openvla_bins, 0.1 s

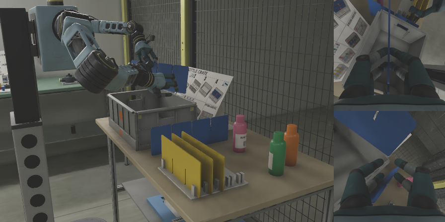R 20 -95 1352, 66 18 73, 71 -47 -52, 21, tips 19 -19 130, 19 18 130, -19 18 130, -19 -20 130. L -80 -212 1561, 36 89 -27, -67 4 -74, 0, tips 19 5 130, 19 -7 131, -19 -8 130, -19 6 130. Base. Camera 525, -2 -96 -27

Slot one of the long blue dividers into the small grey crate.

133 130 125 132 134 138 67 128 128 128 128 128 128 128 128 128 128 128 128 128 128 128 128 128 128 0 128 128 128 128 128 128 128 128 128 128 128 128 128 128 128
